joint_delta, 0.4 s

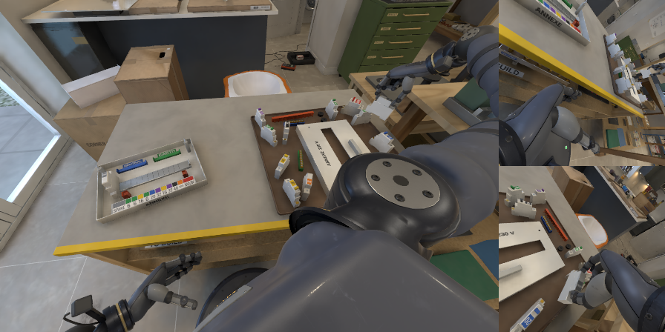R joints 84 113 -84 54 123 -72 -60, 205 -803 172, -1 0 -100, 100 -7 -1, 25, tips 15 18 124, 15 73 125, 6 44 65, -9 41 57, -21 41 52. L joints -20 19 -13 127 75 -77 35, 236 9 26, -60 -78 -18, -76 49 42, 96, tips 15 12 123, 21 -106 124, 4 -106 125, -13 -107 122, -28 -104 102. Torso joints 582. Base. Head -43 53. Camera 105 -51 545, 44 -41 -80, -68 -73 0

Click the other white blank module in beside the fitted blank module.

R500499501498500498499485t501515498i502485497m500501498r499501499l499501499 B500500501 E500500
